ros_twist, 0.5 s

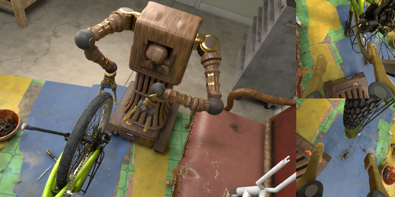R 328 -209 498, 55 15 -82, 43 -89 13, 100. L 492 27 637, 58 -24 -78, 1 -95 30, 100. Camera 1149 159 1648, -64 -10 -76, -33 93 15

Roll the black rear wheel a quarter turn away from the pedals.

right_twist: {linear: {x: 0.002, y: -0.001, z: 0.000}, angular: {x: 0.00, y: 0.01, z: -0.01}}
right_gripper: {position: 0.100}
left_twist: {linear: {x: 0.000, y: 0.000, z: 0.000}, angular: {x: 0.00, y: 0.00, z: 0.00}}
left_gripper: {position: 0.100}
